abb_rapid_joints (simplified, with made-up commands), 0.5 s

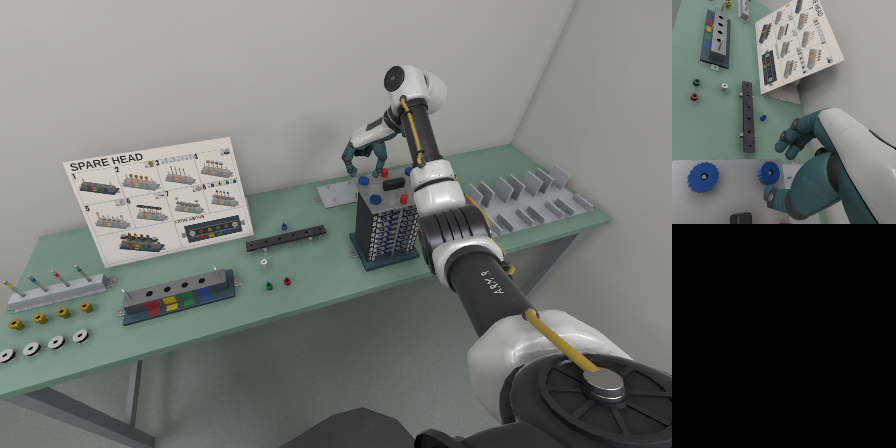R joints 54 30 65 54 -101 -52, 584 -397 264, 0 0 -100, 65 76 0, 38, tips 15 20 124, 24 73 125, 6 73 125, -10 40 66, -21 39 59. Torso joints 413. Base. Head -28 45. Camera 68 -43 713, 62 -33 -71, -47 -88 0
MoveAbsJ [54.2,30.5,65.5,53.6,-101.1,-51.6], v10, fine, tool0;
g_MoveTo 38.4;
Set_thumb [15.0,20.0,124.5];
Set_index [23.7,73.4,125.4];
Set_middle [6.0,73.3,124.7];
Set_ring [-9.7,40.2,65.9];
Set_little [-21.4,38.8,59.3];
Set_torso [412.6];
Set_base [0.0,0.0,0.0];
Set_head [-27.9,45.1];

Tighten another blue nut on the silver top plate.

MoveAbsJ [52.6,30.2,64.5,53.5,-99.1,-53.5], v50, fine, tool0;
g_MoveTo 37.9;
Set_thumb [15.1,20.3,124.2];
Set_index [24.4,73.2,125.1];
Set_middle [5.9,74.0,124.5];
Set_ring [-9.8,40.3,66.1];
Set_little [-20.7,39.1,59.3];
